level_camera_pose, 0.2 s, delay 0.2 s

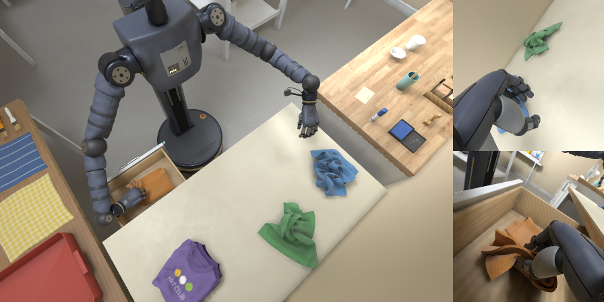R -432 1127 234, 6 94 33, 68 -28 68, 5, tips 19 32 126, 22 54 127, 1 51 125, -12 47 121, -28 49 109. L 372 912 485, 2 98 -18, -7 18 98, 34, tips 15 -23 124, 21 -71 126, 4 -71 125, -13 -72 122, -28 -74 109. Base. Camera 1839, 2 92 38, 100 -2 0
R392782308506594533568472568005t500500500i500500500m500500500r500500500l500500500 L593728371502598482493518598034t500500500i500500500m500500500r500500500l500500500 B500500500

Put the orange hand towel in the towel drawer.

R391785307507594533568471567000t501543479i496476489m504490495r501496498 L593728371501598482493518598033r500501500l500501500
